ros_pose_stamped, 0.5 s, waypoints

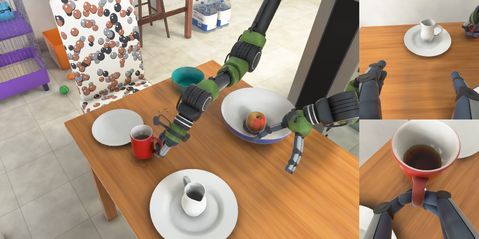R 793 -68 53, 37 -37 -85, -71 -70 0, 0, tips 0 -15 145, 12 -20 111, -12 -10 130. L 561 214 151, 74 -1 -67, -10 -99 -9, 126, tips 0 75 145, 12 -74 147, -12 -74 147. Camera 1133 496 840, -43 -57 -70, -80 60 1
right_pose: {position: {x: 0.7933, y: -0.0677, z: 0.0534}, orientation: {x: 0.888, y: -0.370, z: 0.251, w: 0.106}}
right_gripper: {position: 0.0000}
right_thumb: {thumb_x: 0.0000, thumb_y: -0.0148, thumb_z: 0.1450}
right_index: {index_x: 0.0115, index_y: -0.0200, index_z: 0.1111}
right_middle: {middle_x: -0.0115, middle_y: -0.0098, middle_z: 0.1297}
left_pose: {position: {x: 0.5611, y: 0.2140, z: 0.1511}, orientation: {x: -0.911, y: 0.066, z: -0.407, w: 0.022}}
left_gripper: {position: 0.1261}
left_thumb: {thumb_x: 0.0000, thumb_y: 0.0751, thumb_z: 0.1454}
left_index: {index_x: 0.0115, index_y: -0.0741, index_z: 0.1465}
left_middle: {middle_x: -0.0115, middle_y: -0.0741, middle_z: 0.1465}

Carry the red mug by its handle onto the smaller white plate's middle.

right_pose: {position: {x: 0.7932, y: -0.0674, z: 0.0599}, orientation: {x: 0.887, y: -0.370, z: 0.254, w: 0.108}}
right_thumb: {thumb_x: 0.0000, thumb_y: -0.0112, thumb_z: 0.1470}
right_index: {index_x: 0.0115, index_y: -0.0190, index_z: 0.1134}
right_middle: {middle_x: -0.0115, middle_y: -0.0082, middle_z: 0.1340}
left_pose: {position: {x: 0.5608, y: 0.2141, z: 0.1511}, orientation: {x: -0.911, y: 0.066, z: -0.407, w: 0.022}}
